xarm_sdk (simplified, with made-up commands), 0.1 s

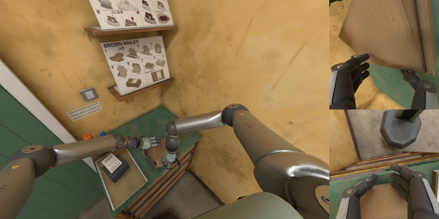R 422 -155 908, -12 1 -99, -32 95 5, 30, tips 0 -25 145, 23 23 147, 0 23 147, -23 22 147. L 581 -71 927, 23 -62 -75, 16 78 -60, 72, tips 0 47 145, 23 -43 147, 0 -43 147, -23 -43 147. Base. Head -16 41. Camera 138 -24 1656, 72 -21 -66, -28 -96 0
right.set_servo_cartesian([422.2, -155.2, 907.6, 177.2, -6.5, -160.8])
right.set_gripper_position(204)
right.move_thumb(0.0, -24.6, 145.0)
right.move_index(23.0, 23.2, 146.7)
right.move_middle(0.0, 23.3, 146.8)
right.move_ring(-23.0, 22.3, 147.0)
left.set_servo_cartesian([580.6, -71.2, 926.9, -141.2, 16.1, -179.0])
left.set_gripper_position(485)
left.move_thumb(0.0, 47.1, 144.8)
left.move_index(23.0, -42.5, 146.5)
left.move_middle(0.0, -42.5, 146.7)
left.move_ring(-23.0, -42.9, 146.6)
base.move(0.0, 0.0, 0.0)
head.move(-16.0, 40.9)

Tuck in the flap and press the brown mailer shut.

right.set_servo_cartesian([435.2, -149.3, 918.8, 177.1, -6.3, -161.1])
right.move_thumb(0.0, -24.8, 145.5)
right.move_index(23.0, 23.5, 146.6)
right.move_middle(0.0, 23.4, 146.7)
right.move_ring(-23.0, 23.4, 146.8)
left.set_servo_cartesian([577.2, -69.3, 929.0, -134.2, 13.8, -177.1])
left.set_gripper_position(454)
left.move_thumb(0.0, 42.6, 144.9)
left.move_index(23.0, -42.9, 146.5)
left.move_middle(0.0, -43.4, 146.7)
left.move_ring(-23.0, -43.2, 146.7)
base.move(-0.1, 0.0, 0.0)
